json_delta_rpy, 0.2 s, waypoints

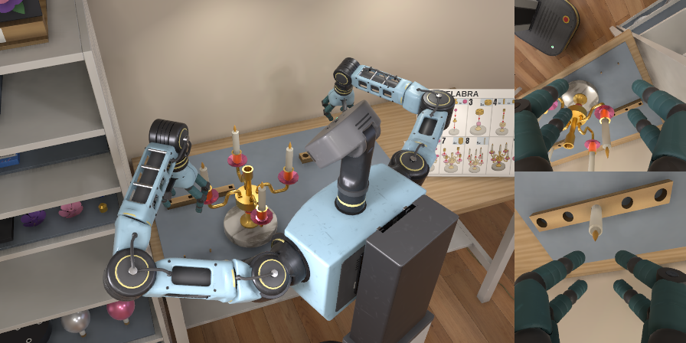R 530 -501 182, 26 -18 -95, 58 82 0, 30, tips 19 -23 131, 19 23 131, -19 23 131, -19 -23 131. L 383 219 360, 6 -9 -99, 81 58 0, 65, tips 18 40 131, 19 -41 131, -19 -40 131, -19 40 131. Base. Camera -432 656 1285, 57 -47 -68, -65 -76 -3

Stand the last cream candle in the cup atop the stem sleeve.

{"right": {"position": {"x": 0.4, "y": -12.0, "z": -10.7}, "rotation": {"roll": -0.4, "pitch": -0.1, "yaw": -2.4}, "thumb": {"thumb_x": 0.0, "thumb_y": -0.8, "thumb_z": 0.0}, "index": {"index_x": 0.0, "index_y": 0.2, "index_z": -0.1}, "middle": {"middle_x": 0.0, "middle_y": -0.4, "middle_z": 0.2}, "ring": {"ring_x": 0.0, "ring_y": 0.4, "ring_z": 0.2}}, "left": {"position": {"x": -0.1, "y": 0.2, "z": 0.0}, "rotation": {"roll": -0.1, "pitch": 0.0, "yaw": 0.0}, "grip": 0.59, "thumb": {"thumb_x": 0.4, "thumb_y": 0.4, "thumb_z": -0.1}, "index": {"index_x": 0.0, "index_y": -0.9, "index_z": 0.0}, "middle": {"middle_x": 0.0, "middle_y": 0.3, "middle_z": 0.0}, "ring": {"ring_x": 0.0, "ring_y": -0.2, "ring_z": 0.0}}, "base": {"forward": -0.1, "left": 0.2, "turn_left": 0.0}}
